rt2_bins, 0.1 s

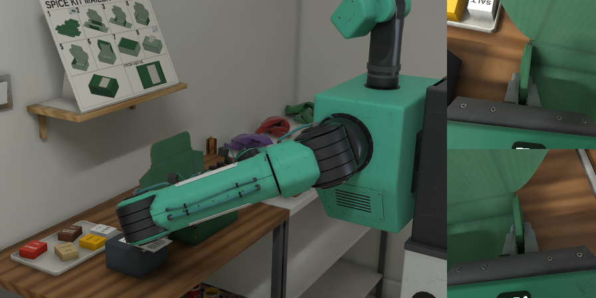R 593 -112 854, 68 -1 -73, 0 -100 1, 10. L 594 98 845, 66 -1 -75, 0 -100 1, 9. Base. Camera -469 1474 1652, 51 -80 -31, -84 -54 1

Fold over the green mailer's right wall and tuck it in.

0 128 128 125 128 128 128 238 128 128 128 128 128 128 239 128 128 128
